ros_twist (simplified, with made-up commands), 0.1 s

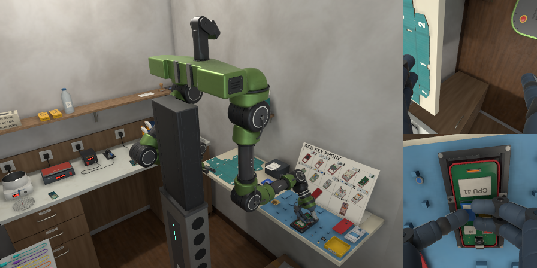R 413 -294 925, 1 -6 -100, -3 100 -7, 3, tips 0 -10 130, 12 10 131, -12 11 131. L 160 232 1010, 45 6 -89, -88 -13 -45, 126, tips 0 75 145, 12 -74 147, -12 -74 147. Base. Camera -588 -930 1931, 49 77 -41, 83 -56 -6

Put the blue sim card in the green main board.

right_twist: {linear: {x: 0.000, y: 0.000, z: 0.000}, angular: {x: 0.00, y: 0.00, z: 0.00}}
right_gripper: {position: 0.000}
right_thumb: {thumb_x: 0.000, thumb_y: 0.000, thumb_z: 0.000}
right_index: {index_x: 0.000, index_y: 0.000, index_z: 0.000}
right_middle: {middle_x: 0.000, middle_y: 0.000, middle_z: 0.000}
left_twist: {linear: {x: 0.000, y: 0.000, z: 0.000}, angular: {x: 0.00, y: 0.00, z: 0.00}}
left_gripper: {position: 0.126}
left_thumb: {thumb_x: 0.000, thumb_y: 0.000, thumb_z: 0.000}
left_index: {index_x: 0.000, index_y: 0.000, index_z: 0.000}
left_middle: {middle_x: 0.000, middle_y: 0.000, middle_z: 0.000}
cmd_vel: {linear: {x: 0.000, y: 0.000}, angular: {z: 0.00}}
